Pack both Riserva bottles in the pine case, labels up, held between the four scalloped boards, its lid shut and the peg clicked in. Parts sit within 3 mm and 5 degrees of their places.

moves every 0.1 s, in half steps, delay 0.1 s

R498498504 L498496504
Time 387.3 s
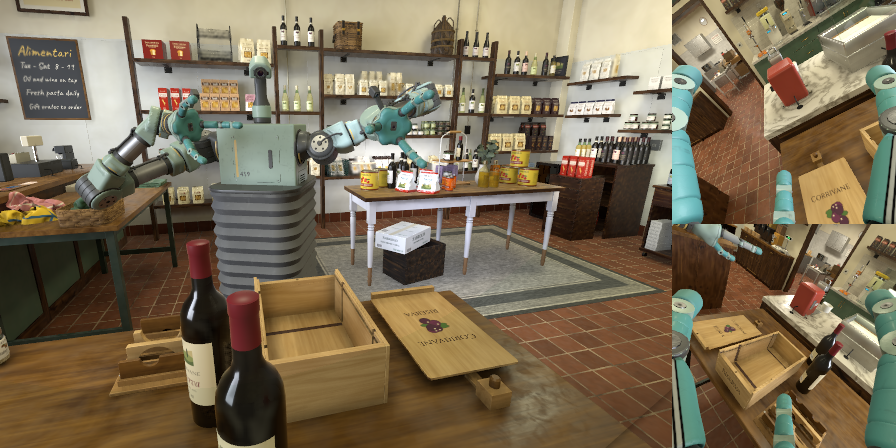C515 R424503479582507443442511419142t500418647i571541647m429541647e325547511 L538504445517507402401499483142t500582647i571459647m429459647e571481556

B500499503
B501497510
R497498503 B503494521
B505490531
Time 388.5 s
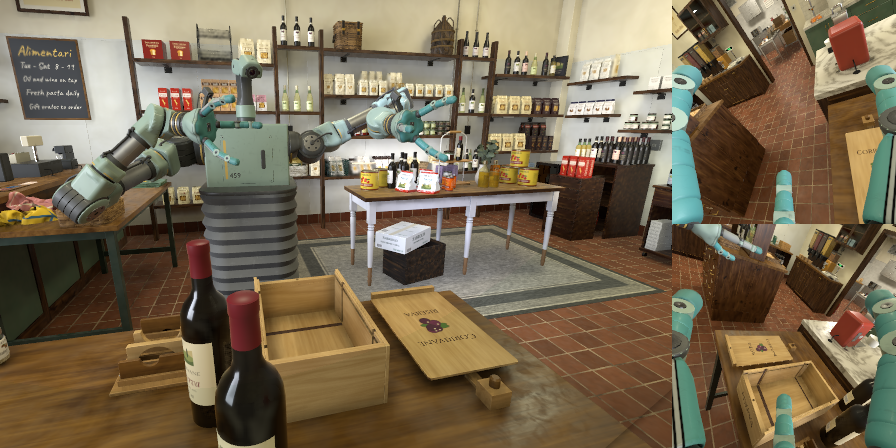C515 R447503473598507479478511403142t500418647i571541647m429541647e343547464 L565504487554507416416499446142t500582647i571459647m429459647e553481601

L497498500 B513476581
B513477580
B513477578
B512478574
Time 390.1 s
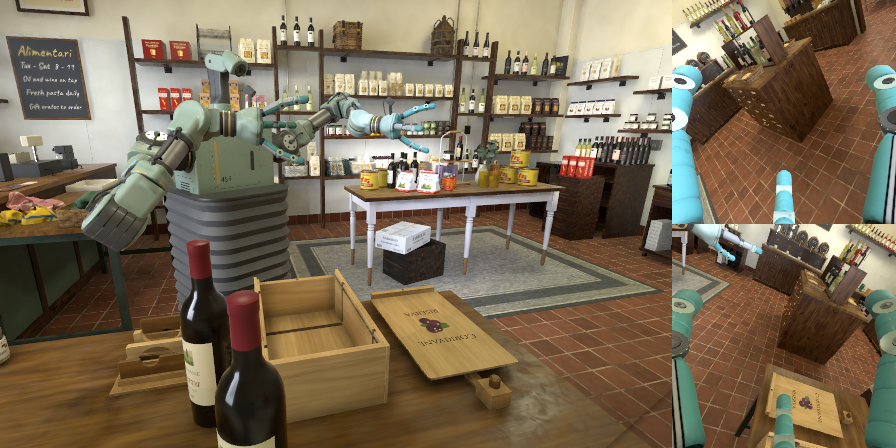C515 R477503479595507530530511405142t500418647i571541647m429541647e392547420 L573504550588507454454499411142t500582647i571459647m429459647e505481644

hold
hold
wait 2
R496502501 L496500501
R497512500e500516500 L497512500e505516496
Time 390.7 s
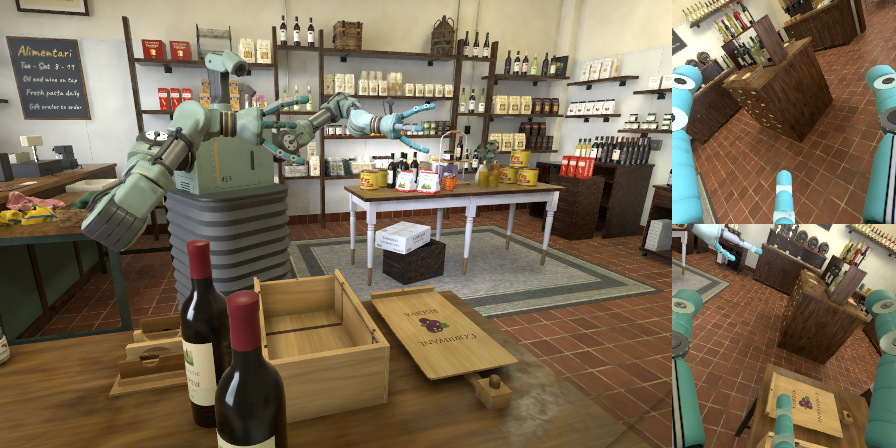C515 R477503479595507530530511405142t500418647i571541647m429541647e392547420 L573504550588507454454499411142t500582647i571459647m429459647e505481644

R497522500e500526500 L497522500e503526497
R497524500e503528500 L497524500e503528497
hold
hold
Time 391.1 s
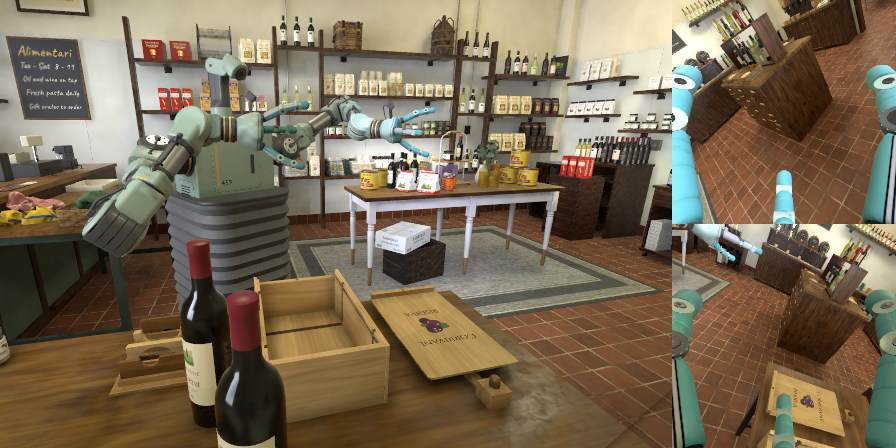C515 R477507479595507530530511405142t500418647i571541647m429541647e392551420 L573508550588507454454499411142t500582647i571459647m429459647e505485644

hold
hold
hold
R495506494498498504500t500502500i499499500m501499500
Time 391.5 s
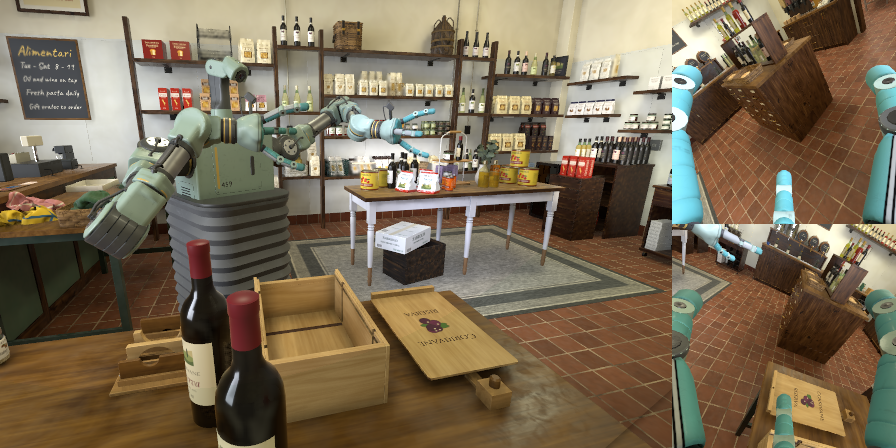C515 R477507479595507530530511405142t500418647i571541647m429541647e392551420 L573508550588507454454499411142t500582647i571459647m429459647e505485644

R493514485498494510500t500510500i492495500m508495500
R487526469495486518500t500512500i490494500m510494500
R482538455492480528500t500510500i491495500m509495500
R476552442489474536500t500507499i491495499m509495499
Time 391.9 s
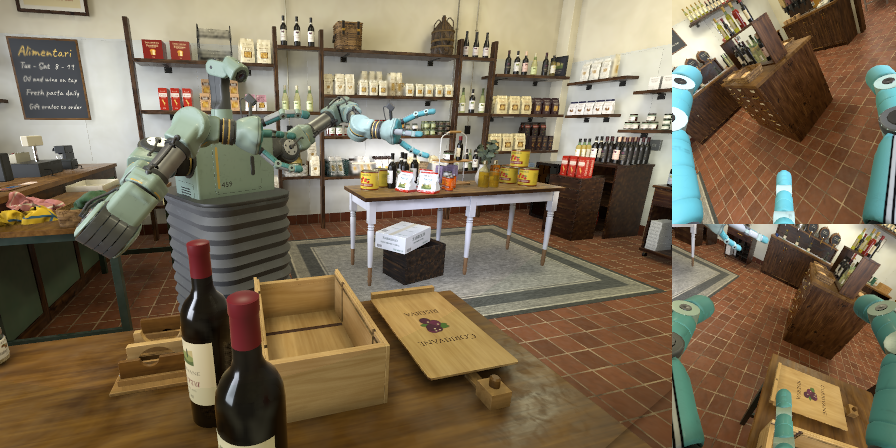C515 R475513474590520538536512407121t500431647i560534647m440534647e385550418 L573508550588507454454499411142t500582647i571459647m429459647e505485644

R473562433487470540500t500506500i491495500m509495500
R470568426486468544500t500505500i490495500m509495500
R467572423484466549500t500506500i490494500m510494500
R464576422480464550500t500507500i490494500m510494500
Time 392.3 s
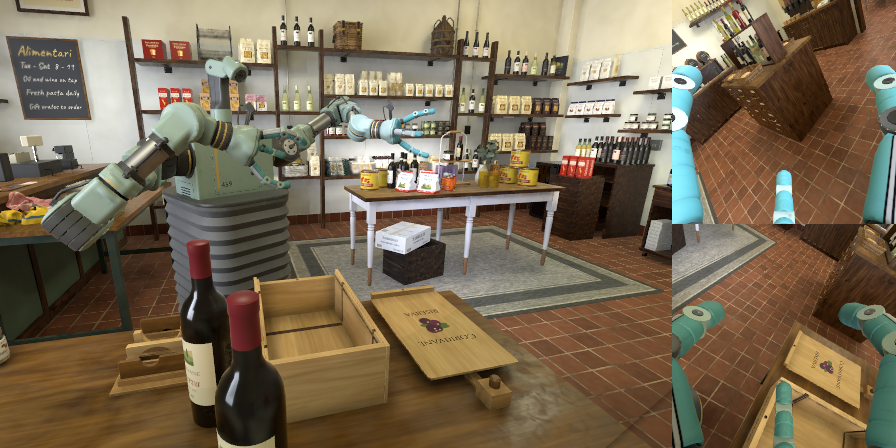C515 R471525462576543549548515413101t500438647i549528647m451528647e375543416 L573508550588507454454499411142t500582647i571459647m429459647e505485644

R463578424478464551500t500508500i490494500m510494500
R460580424474468549500t500508500i490494500m510494500
R457580426471470549500t500508500i490494500m510494500
R453580427467476547500t500508500i489494500m511494500
